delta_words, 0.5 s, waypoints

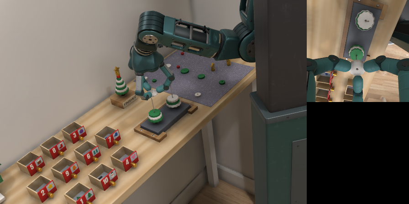R -110 618 968, 0 100 1, 53 1 -85, 24, tips 0 -22 136, 17 10 136, -17 10 136. Base. Camera 1592, -10 55 83, 99 17 0

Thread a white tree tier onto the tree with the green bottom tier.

R left 6 down 2 near 5 tipaway 0 close 15t500501499i497498498m504498498 B500500500
